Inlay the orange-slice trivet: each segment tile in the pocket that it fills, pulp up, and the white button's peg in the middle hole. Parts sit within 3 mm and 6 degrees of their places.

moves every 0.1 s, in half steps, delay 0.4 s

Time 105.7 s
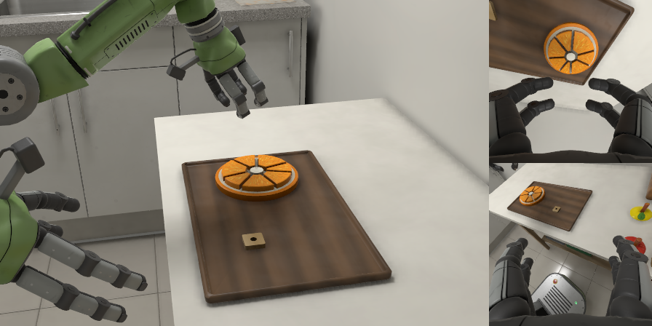C527 R459585372555563554562513422126t518426647i518574647m482574647r482426647e348554336 L500587483536592517457500590047t519532631i518468631m482468631r482532631e414561442

hold
hold
hold
hold
hold
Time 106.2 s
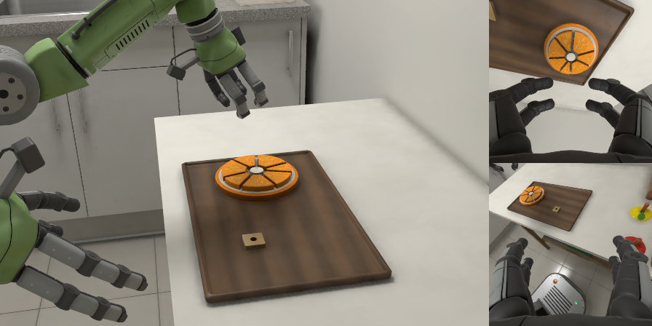C527 R459585372555563554562513422126t518426647i518574647m482574647r482426647e348554336 L500587483536592517457500590047t519532631i518468631m482468631r482532631e414561442

hold
hold
hold
hold
hold
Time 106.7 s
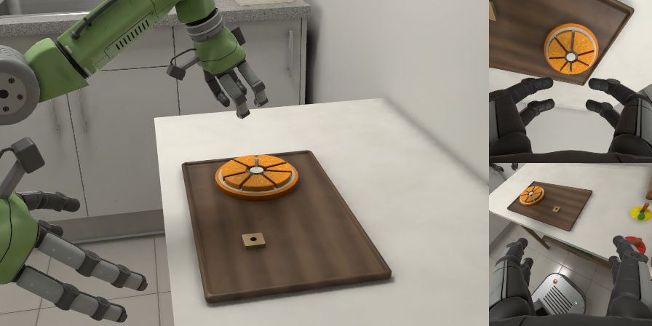C527 R459585372555563554562513422126t518426647i518574647m482574647r482426647e348554336 L500587483536592517457500590047t519532631i518468631m482468631r482532631e414561442

done
